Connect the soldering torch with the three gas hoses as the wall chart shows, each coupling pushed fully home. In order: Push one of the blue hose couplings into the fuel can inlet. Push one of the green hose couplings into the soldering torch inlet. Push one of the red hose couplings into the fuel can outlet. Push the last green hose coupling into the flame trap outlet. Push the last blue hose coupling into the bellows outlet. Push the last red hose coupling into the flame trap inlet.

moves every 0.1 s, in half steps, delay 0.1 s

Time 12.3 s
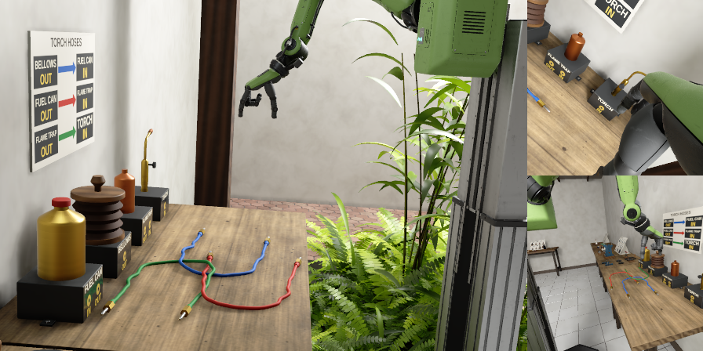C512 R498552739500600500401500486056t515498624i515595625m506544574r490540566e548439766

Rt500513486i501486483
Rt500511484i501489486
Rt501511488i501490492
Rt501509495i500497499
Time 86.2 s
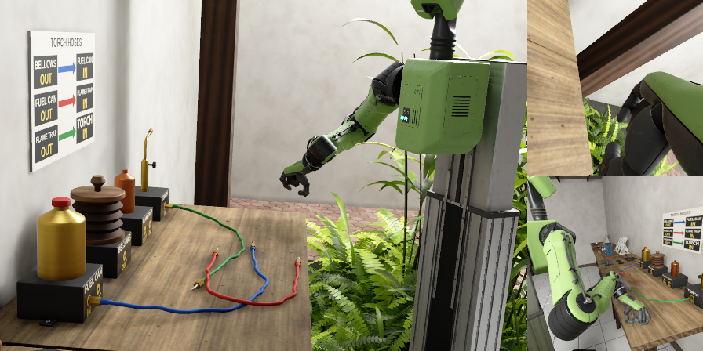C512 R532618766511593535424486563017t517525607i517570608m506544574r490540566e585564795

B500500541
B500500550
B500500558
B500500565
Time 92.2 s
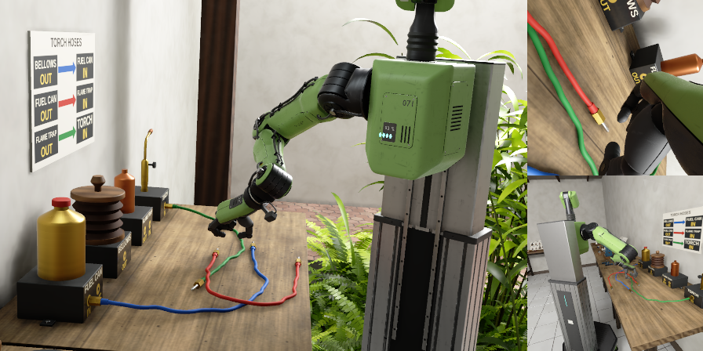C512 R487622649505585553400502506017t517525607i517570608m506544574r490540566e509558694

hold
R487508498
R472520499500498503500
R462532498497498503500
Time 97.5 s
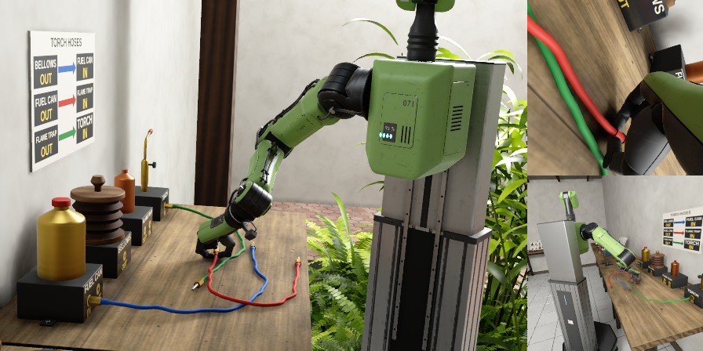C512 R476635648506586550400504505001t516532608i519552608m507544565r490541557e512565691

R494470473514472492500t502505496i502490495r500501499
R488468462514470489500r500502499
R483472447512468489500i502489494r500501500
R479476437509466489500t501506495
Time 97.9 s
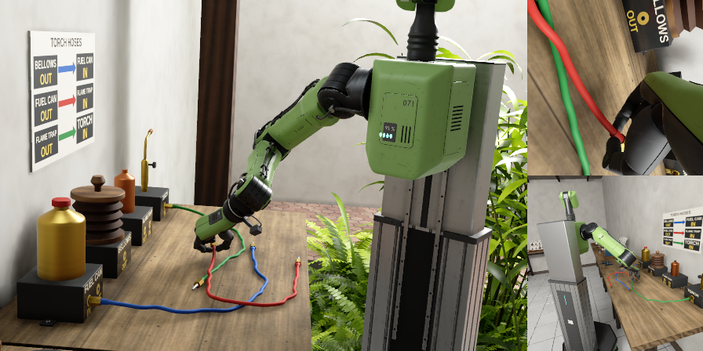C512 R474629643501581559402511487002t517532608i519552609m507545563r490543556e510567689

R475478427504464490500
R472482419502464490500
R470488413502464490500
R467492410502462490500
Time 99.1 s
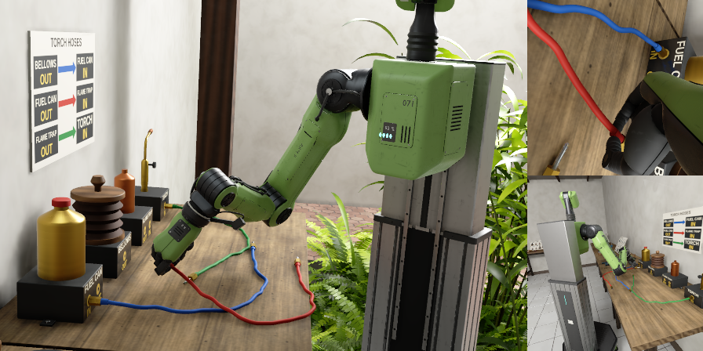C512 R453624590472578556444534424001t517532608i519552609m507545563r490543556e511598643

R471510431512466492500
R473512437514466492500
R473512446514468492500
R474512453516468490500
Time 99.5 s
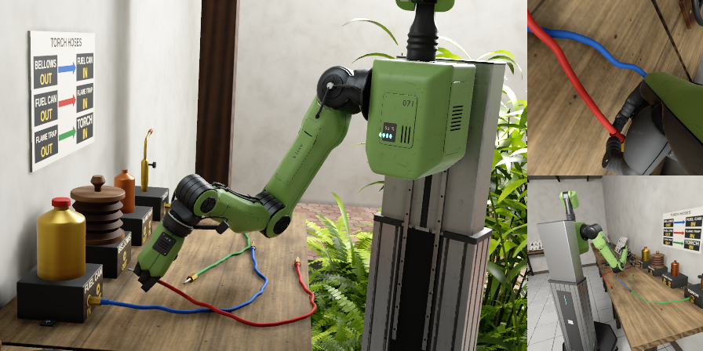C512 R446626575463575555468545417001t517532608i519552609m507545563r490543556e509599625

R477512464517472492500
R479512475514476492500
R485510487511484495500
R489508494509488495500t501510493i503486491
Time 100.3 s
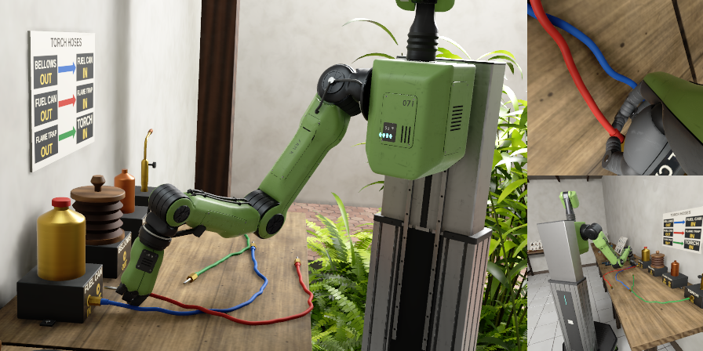C512 R439630567455569556494560420001t517532608i520552609m507545563r490543556e505595612

R500500500
R499500499503498497500
R496500496506496494500
R494500497506496494500
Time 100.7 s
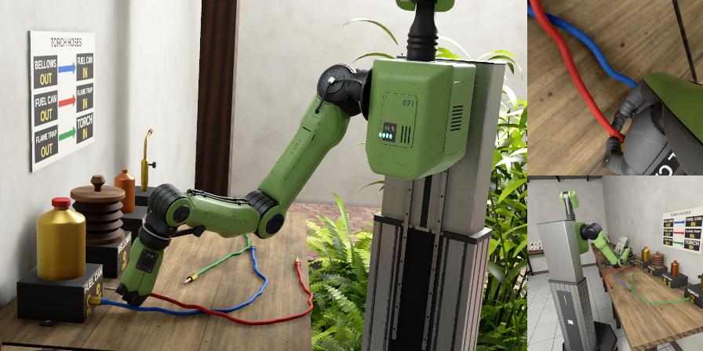C512 R439630567455569556495561421001t517532608i520552609m507545563r490543556e504595611

R494500500506498494500
hold
hold
Rt501507494i502488492
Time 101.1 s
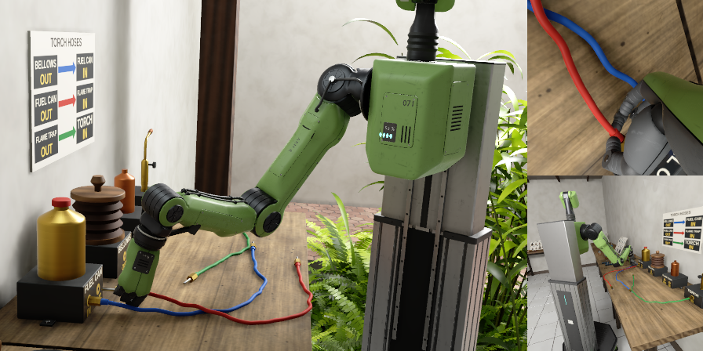C512 R438630566456569558498564423001t517532608i520552609m507545563r490543556e503593609

Rt501506495i501489493
R497500500
R494500500t501507495i502488493
R493500501503500500500
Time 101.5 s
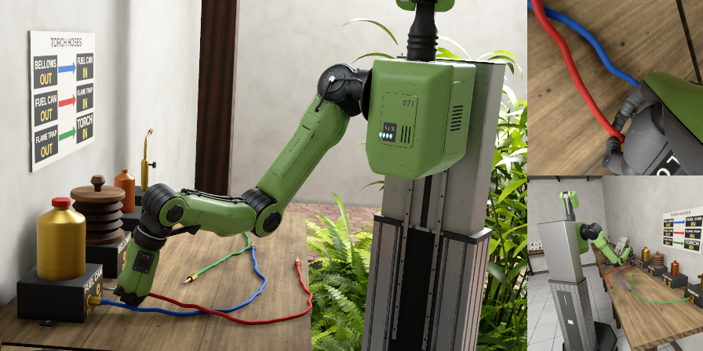C512 R438630566456569558498564423001t517532608i520552609m507545563r490543556e503593609

R491500503t501506495i501489493
R487500501t501507494i501488492
R487500501t501506495i501489493
R487500501
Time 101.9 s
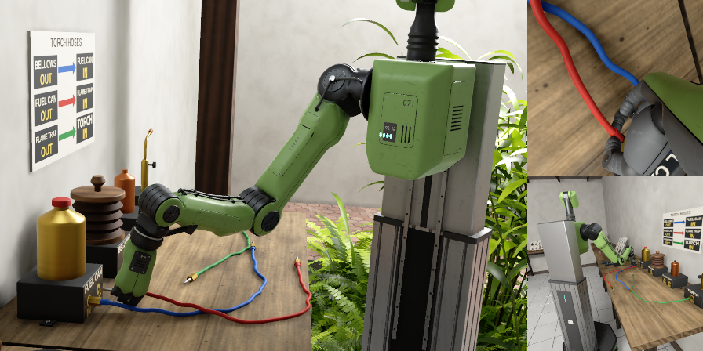C512 R436630566456568559498565424001t517532608i520552609m507545563r490543556e502593608

R487500501503500500500
R489498500i501488493
Rt501508494i501487492
R497500500t501510493i502486491
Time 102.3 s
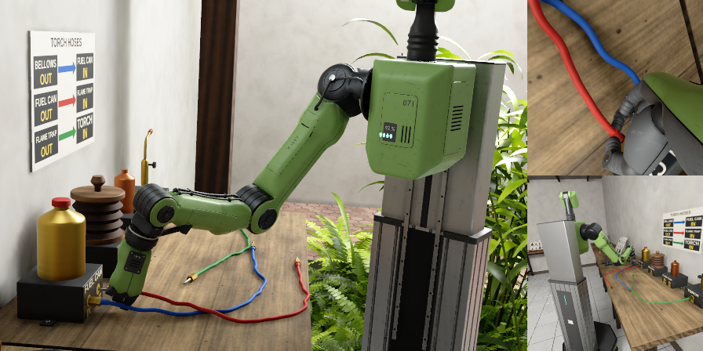C512 R434630566456567559499566425001t517532608i520552609m507545563r490543556e500591607

Rt501511493i502485490
Rt502512492i503483489
R494500500t502514491i504482488
R492500500
R486498500
R482496501500502503500
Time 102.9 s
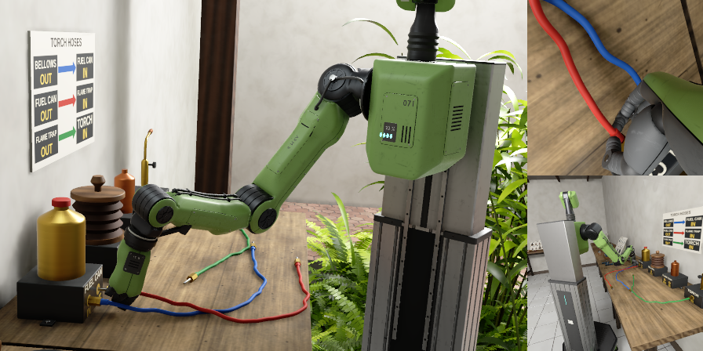C512 R433630567456567559499566425001t517532608i519552609m507545563r490543556e500591607

R476494501
R479496501
R479494501501500501500
R473494501
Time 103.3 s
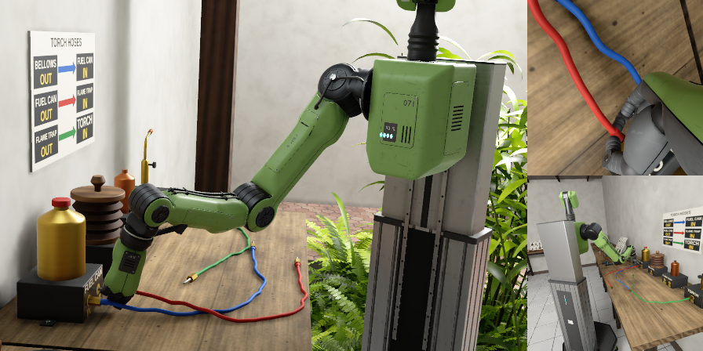C512 R431630567456567560498566425001t518533607i519553609m507545563r490543556e499590606

R470492501501502501500
R467492501
R467492501
R475492499
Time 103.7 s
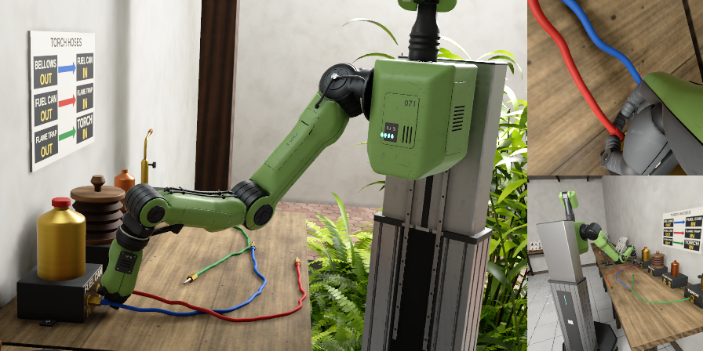C512 R429630567456566561499567426001t519533607i519553609m507545563r490543556e497588605

R483492500
R489496500
R499498499
R507500499499502501500
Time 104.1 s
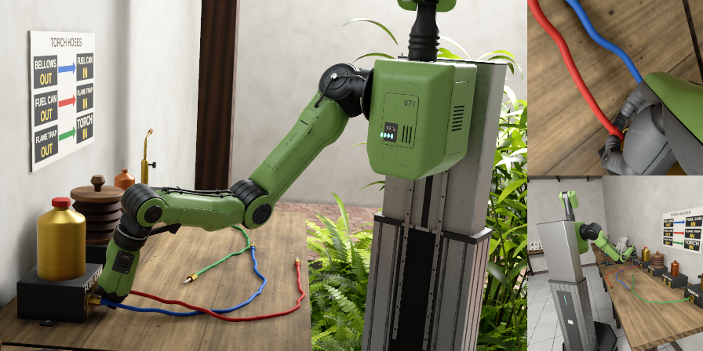C512 R428630567456566560499567426001t519533607i519553609m507545563r490543556e497588605

R510502499497502500500
R510502499
hold
hold
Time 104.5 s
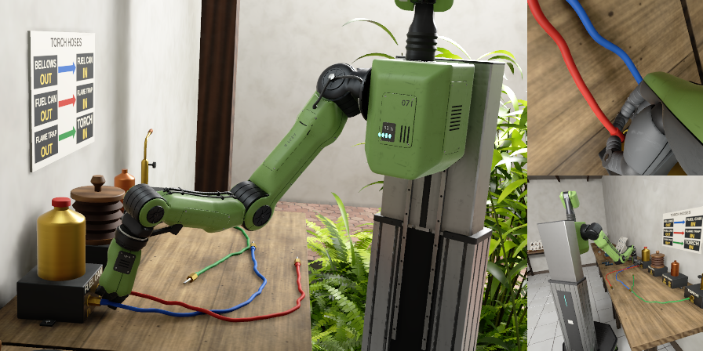C512 R429630567456567560498566425001t517533607i519553610m507545563r490543556e498589606

R504500499t502511493i504485488m500500501r500500501
R500500500t501504496i501497494m500499505r500498504
Rt500495499i499511498m500499510r500498508
R503500500500500500500t499493499i498516498m500500507r500500507
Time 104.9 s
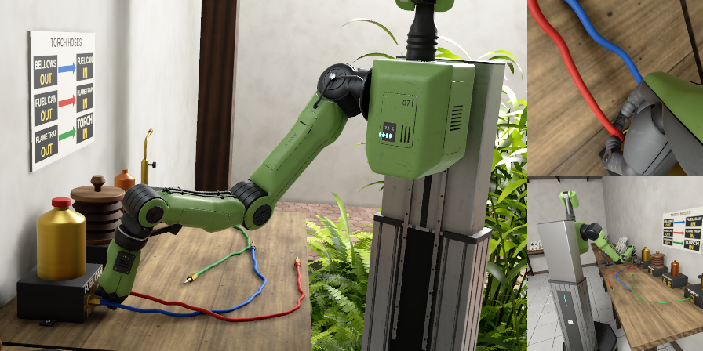C512 R429630567456567560498566425001t518533607i519554609m507544565r490542558e497589606

R513494496497504500500t499491500i498517499m500500505r500499506
R524488491493508501500i498515500m499500504
R540476484489514503500t500498500i499512500m499501505
R556462477484518504500i499511500m500501503
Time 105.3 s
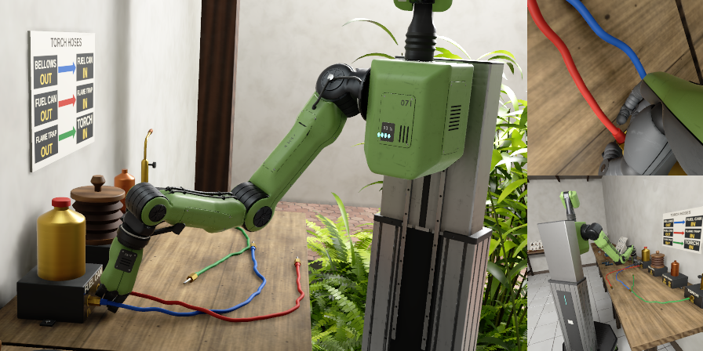C512 R430629567459569560493563423016t517524607i517567607m506543573r490540565e498590607

R571450471479520504500
R577446465473522504500
R577446465470524504500i498507501
R573458481473526501500i500497501
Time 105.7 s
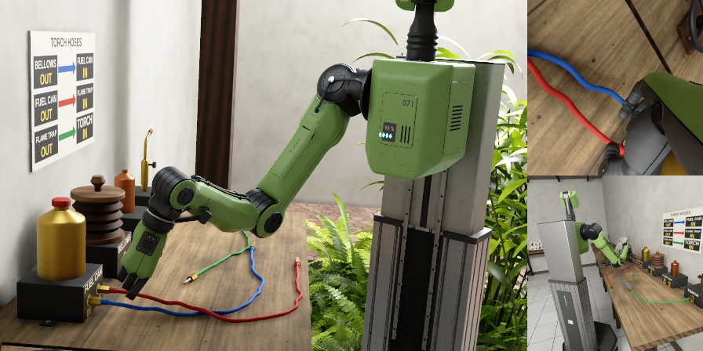C512 R444620562466576555478550416020t517524606i517576607m506544575r490540566e503594609

R567462489472526499500i500494501
R565462490472526499500i501493500
R565464490472526496500
R565466490473524495500
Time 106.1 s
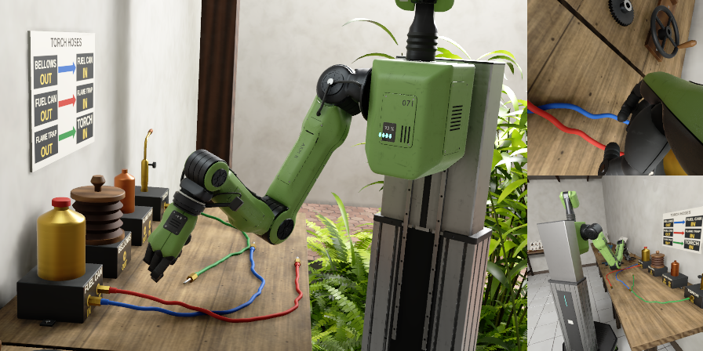C512 R459612559475587543462532413018t517524606i517570608m506544575r490540566e510598611

R562468490472524494500
R561470492472524494500
R558472494472522491500
R557474493473522489500
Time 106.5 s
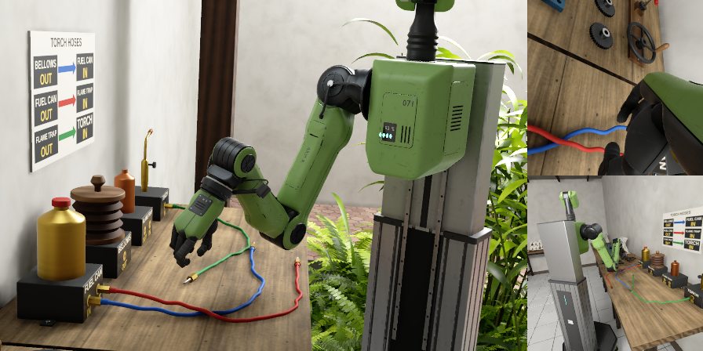C512 R473605557485595527447515416017t517524606i517569607m506544575r490540566e517601612

R555478491473522489500
R554482493473522487500
R551486493475522485500
R550490491474522484500
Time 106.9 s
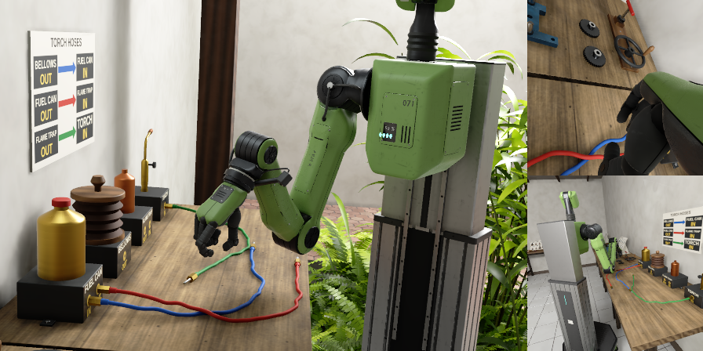C512 R485601555497600509435504424017t517524606i517569607m506544575r490540566e525604612

R548496493475522482500
R544502494478522482500
R540508495478522482500
R537514495478524482500
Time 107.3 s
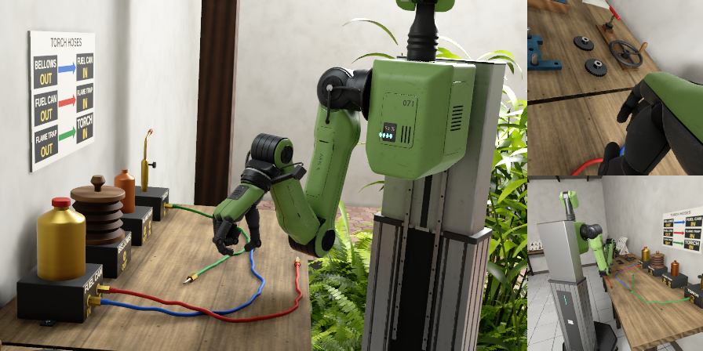C512 R495601553509599490423501436017t517524606i517569607m506544575r490540566e534606614

R531520498478524482500
R523524501478526485500
R511528506478528488500
R501534510478528491500
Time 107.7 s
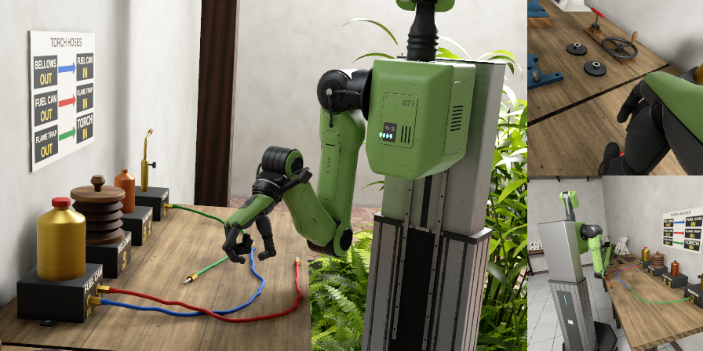C512 R501605552517594471413501451017t517524606i517569607m506544575r490540566e545608621

R488544511479526492500
R479552509480526494500
R472552508485522495500
R472544505489516497500
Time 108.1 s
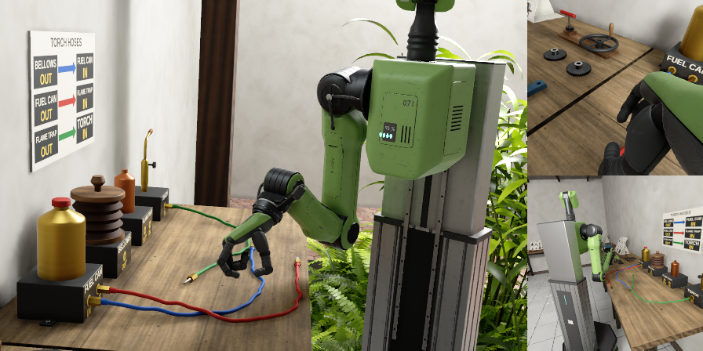C512 R498614553515588454405500469017t517524606i517569607m506544575r490540566e551608635

R482524504493510498500
hold
R499500501
hold
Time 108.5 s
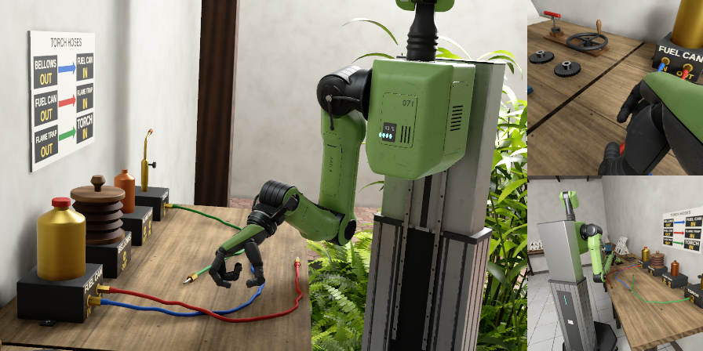C512 R495618553513585450403500475017t517524606i517569607m506544575r490540566e550607641

hold
hold
hold
R499500499
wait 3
B501500497
B501500488
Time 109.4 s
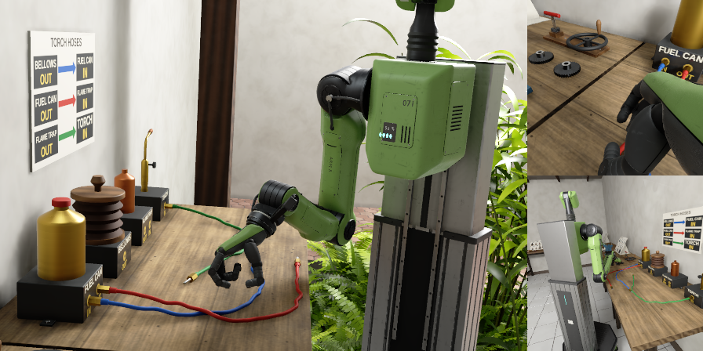C512 R495619553513586450403500475017t517524606i517569607m506544575r490540566e550607641

B502500474
B503500459
B504500448
R499500501 B505500439
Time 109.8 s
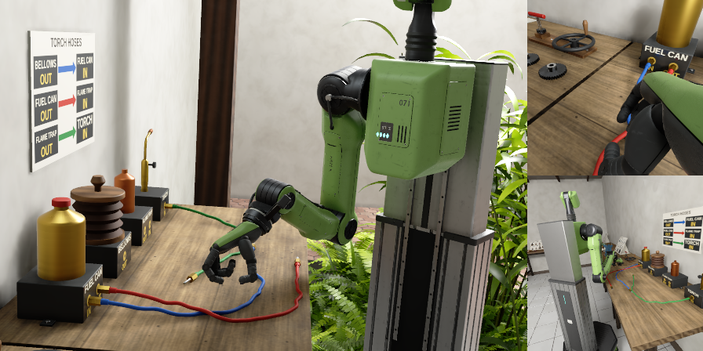C512 R490619560509586449402500482017t517524606i517569607m506544575r490540566e552607643

B505500432
B505500428
B505500426
R501498501 B505500426
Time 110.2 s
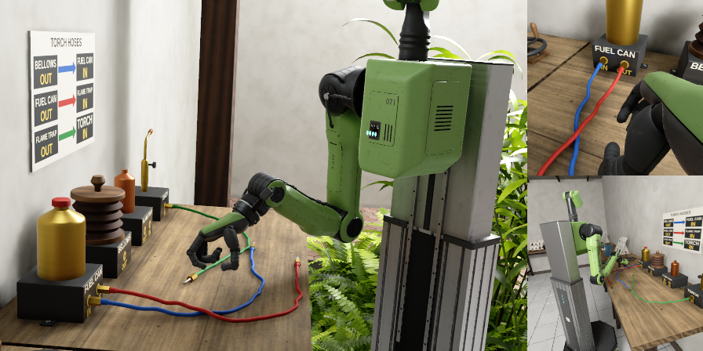C512 R479619579499586448400500502017t517524606i517569607m506544575r490540566e556607649

B504499430
R500500500 B503499437
B503499446
B502499458
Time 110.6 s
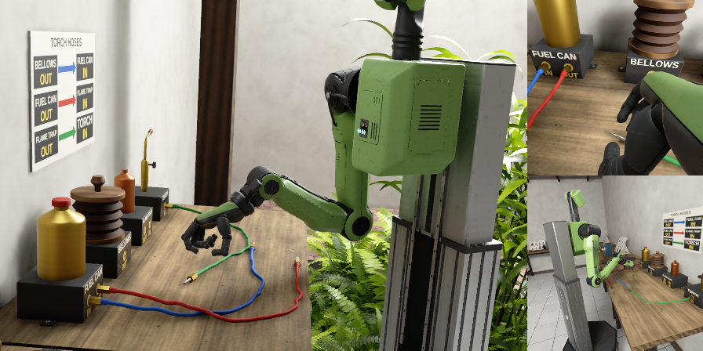C512 R473618602488586450403500523017t517524606i517569607m506544575r490540566e563607654

B501500471
R499500499 B500500484
R500500497
hold
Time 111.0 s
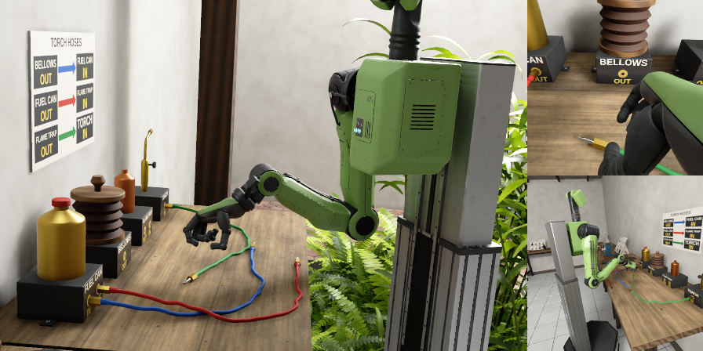C512 R472619612483586451405500531017t517524606i517569607m506544575r490540566e566607656

hold
hold
R493516498
R485534495
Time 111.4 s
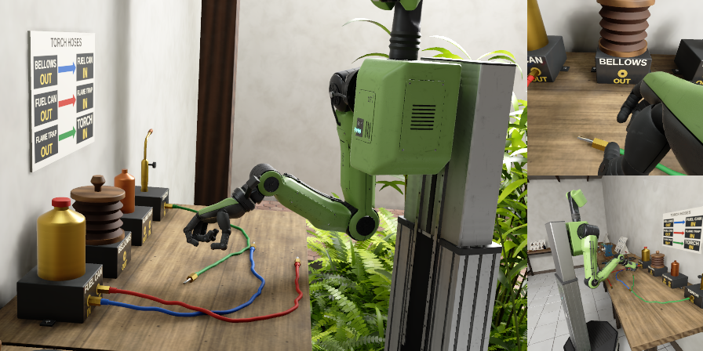C512 R472619612483586451405500531017t517524606i517569607m506544575r490540566e567607656

R482548492500500497500
R482556492502500496500
R486556497502500496500
R490550498
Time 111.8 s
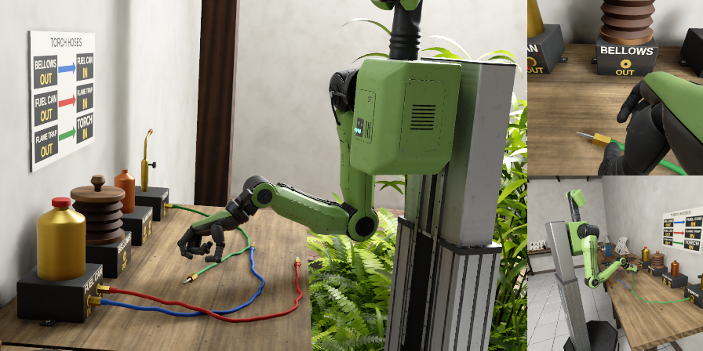C512 R468630611485586451405502531017t517524606i517569607m506544575r490540566e566607654

R494538500
R499526501501500499500
R501514501
R500504500
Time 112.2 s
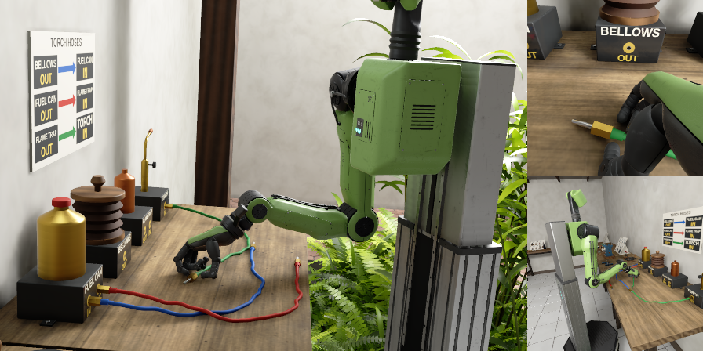C512 R467637611486586452405503531017t517524606i517569607m506544575r490540566e566607654

Rr500500501
hold
hold
Rt500503500i500497501
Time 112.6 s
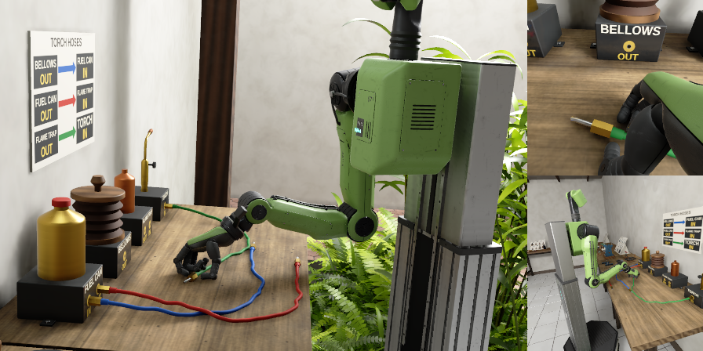C512 R467637611486587452405502531017t517525607i517569607m506544575r490540566e566607654

Rt500505500i500496501
Ri500496501
Ri500495500
Rt501502500i501495500
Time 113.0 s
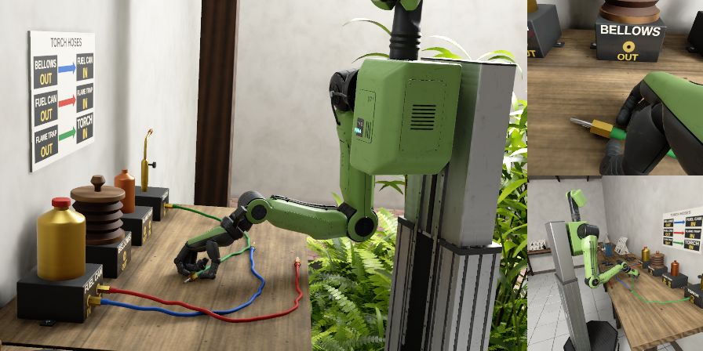C512 R467637611486587452405502531011t517528607i517566608m506544575r490540566e566607654

Ri501495500
Rt500502500i500495500
Rt500503500i500495500
Rt500504500i501495500
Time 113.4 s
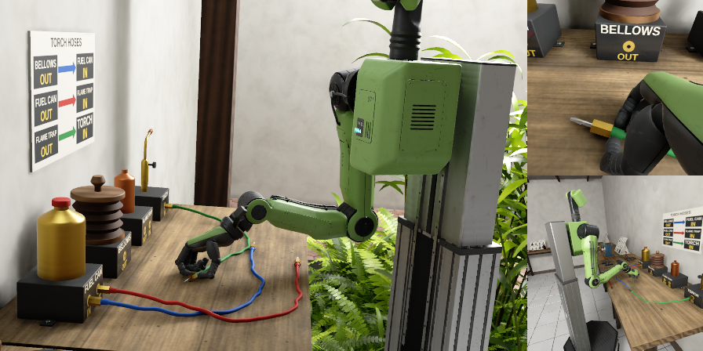C512 R467637611486587452405502531006t518531607i518560608m506544575r490540566e566607654

Rt500504500i501495500
Rt500501499i500498499m500500499
Rt501507496i501493496m500500497r500500498
Rt501513493i502488493r500500497
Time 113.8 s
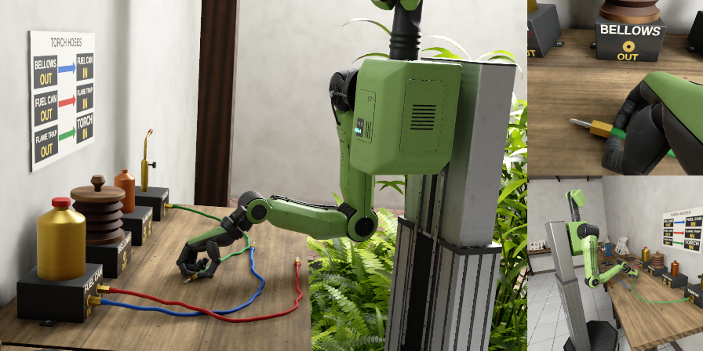C512 R467637611487587452405502531002t518533607i519557608m506544575r490540566e566607654

Rt502515492i503487492m500500497
Ri502487492m500500497r500500497
Ri502486492m500500497r500500497
Rm500500497
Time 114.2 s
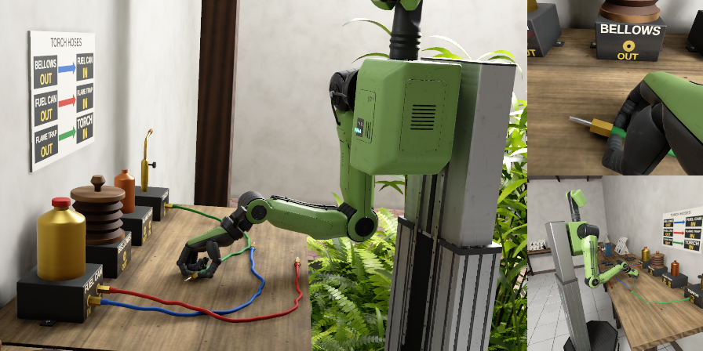C512 R467637611487587452405503531001t518534606i519556608m507544571r490540563e566607654

Rm500500497r500500497
hold
Rm500500497r500501497
R501494501497504500500
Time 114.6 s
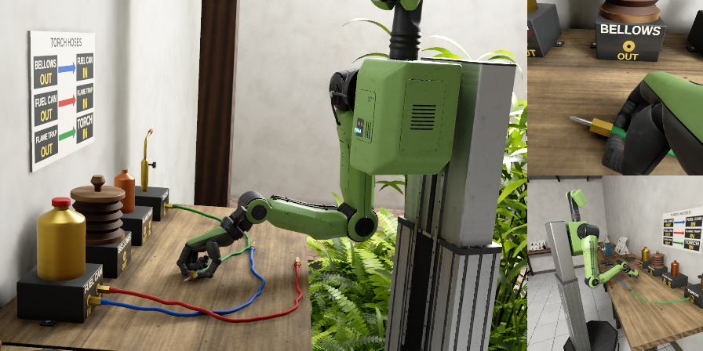C512 R467637611487587452405503531001t518534606i519556608m507544567r490540559e566607654

R500486503492508500500m500500497r500501498
R500474508487514501500t501512494i502488493m500500497r500501498
R497464520484518501500t501508496i502492495m500501498
R490458542486524500500t501506497i501493496r500501499
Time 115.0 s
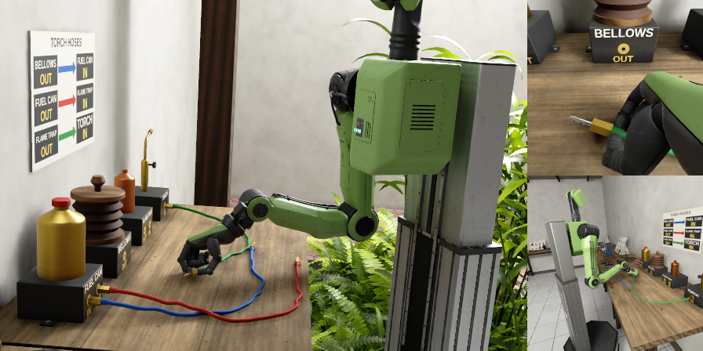C512 R467634611484584448407504536001t518534606i519556608m507544564r490541557e566607655

R486458563489528500500r500501499
R481468582492532497500
R475478590496534496500
R472486590499534493500t501507496
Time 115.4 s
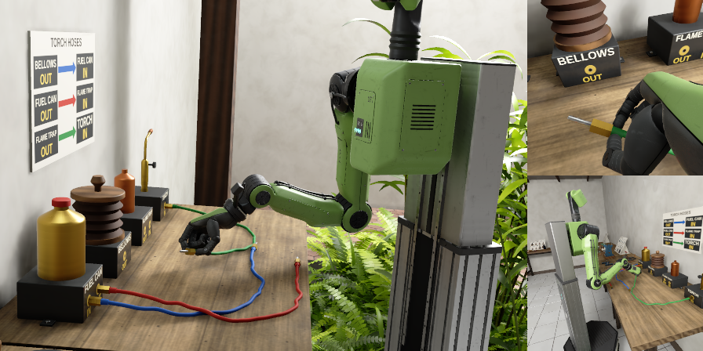C512 R464626624474579445416509554001t518534607i519556608m507545563r490543555e563604670

R472492587502534493500t501509495i501492495
R473498581503534492500t501510494i501490494
R474502577503536492500t502512494i502489494
R476504570502536493500t502513493i503488493
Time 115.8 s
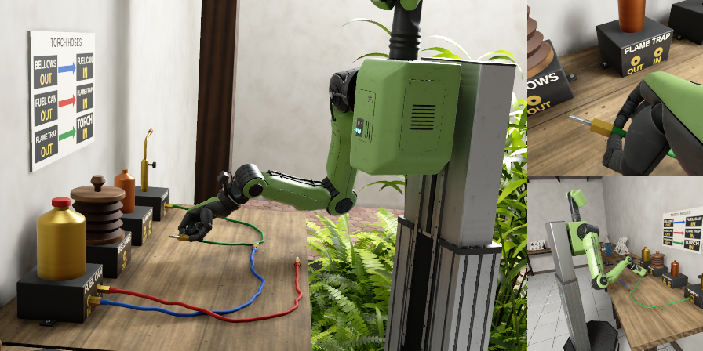C512 R459624642465581453433513573001t518534606i519556608m507545563r490543555e555598685

R477504566500536494500t501509495i502492495
R479506559499534496500t501507496i501493496m500500499
R480508555499534496500t501506497i501494497
R480508549497536494500
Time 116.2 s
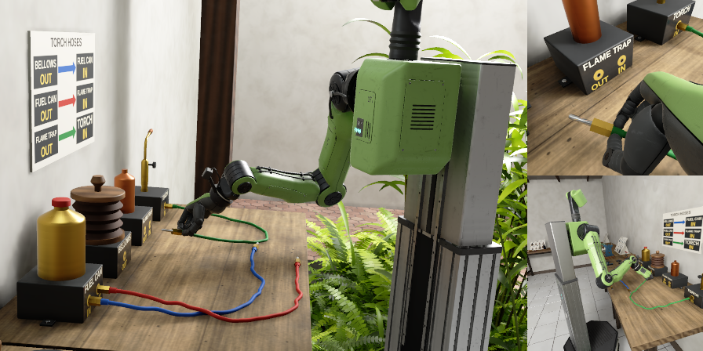C512 R453626657458583463454516588001t518534606i519556608m507545563r490543555e548594691

R479508542496536496500
R481510535496534496500
R481512529493532496500
R481510521493530496500
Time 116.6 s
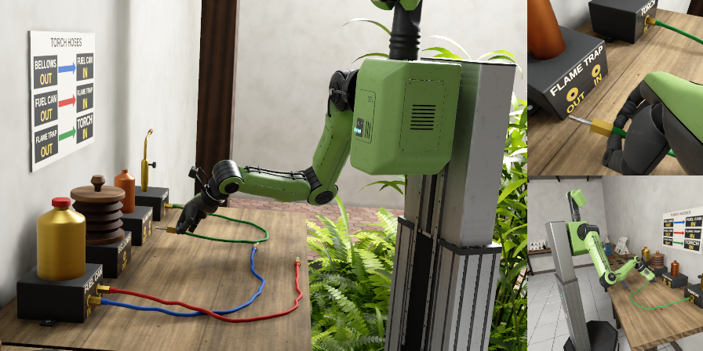C512 R449628666452583472479521596001t518534606i519556608m507545562r490543555e542594690

R483508514494526497500
R487506510494520497500
R491506505496514498500
R496502501497508500500
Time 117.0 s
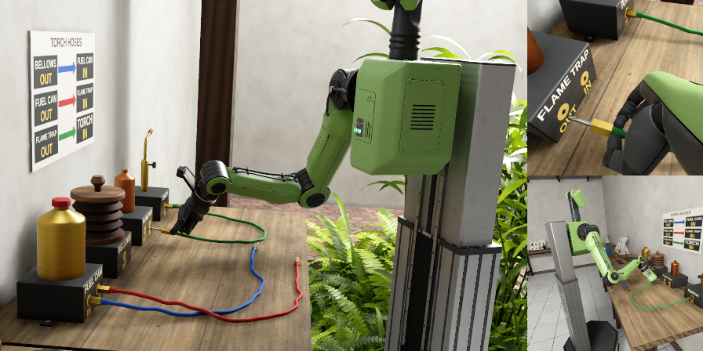C512 R445630670449583477500526597001t518534606i519556608m507545562r490543555e536595685

hold
hold
R499500501502500496500
R497502503504502490500
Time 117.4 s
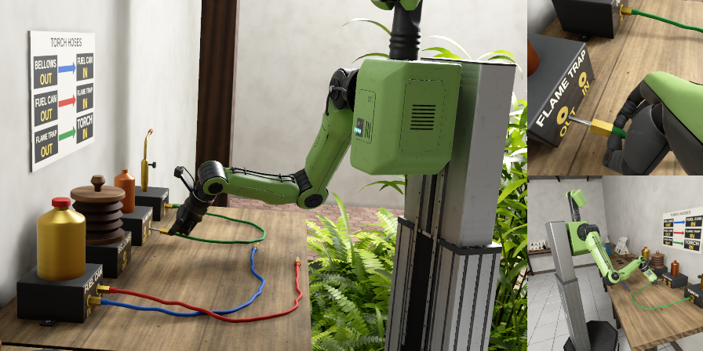C512 R445631670449583478502527596001t518534606i519556608m507545562r490543555e536595685

R494500500503502486500
R493498498503504483500
R494496500503504486500
R494496500502502490500
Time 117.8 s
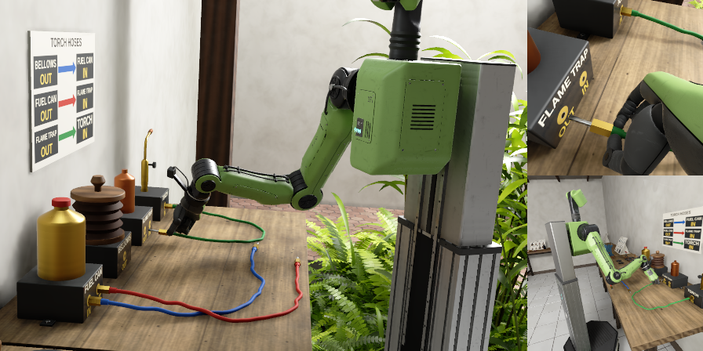C512 R444631670456588480506524597001t518534606i519556608m507545562r490543555e531596682

hold
hold
hold
hold
R497500500
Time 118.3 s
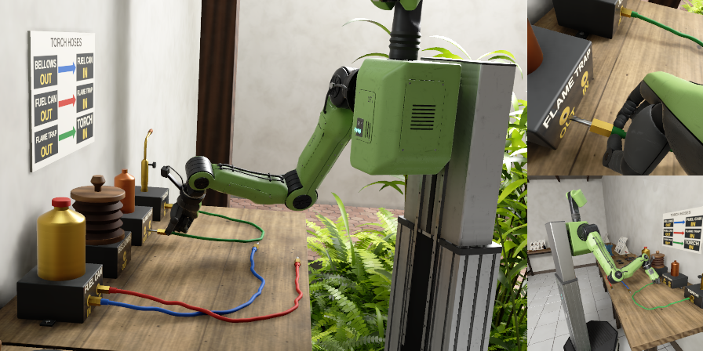C512 R443631670460590481508523597001t518534606i519556608m507545562r490543555e529596680

R496502501
R492502500
R489500500
R489498500
